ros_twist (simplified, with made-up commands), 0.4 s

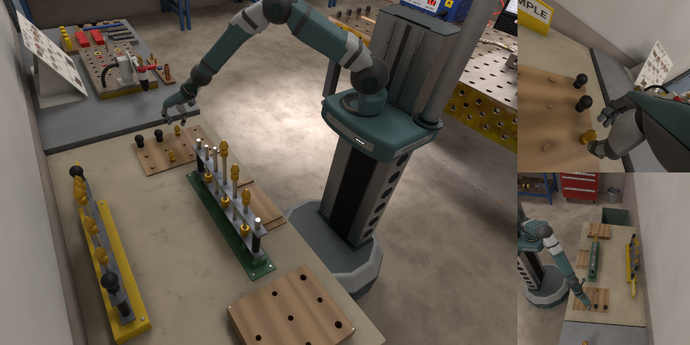R 528 -466 73, 0 0 -100, 69 -72 -1, 36, tips 15 22 125, 24 72 125, 7 72 125. Base. Camera 881 586 837, -43 -59 -69, -83 55 5

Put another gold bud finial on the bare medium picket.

twist: {linear: {x: 0.000, y: 0.000, z: -0.089}, angular: {x: 0.00, y: 0.00, z: 0.00}}
gripper: {position: 0.022}
thumb: {thumb_x: -0.001, thumb_y: 0.014, thumb_z: 0.000}
index: {index_x: 0.000, index_y: -0.012, index_z: 0.000}
middle: {middle_x: 0.000, middle_y: -0.014, middle_z: 0.000}
cmd_vel: {linear: {x: 0.000, y: 0.000}, angular: {z: 0.000}}
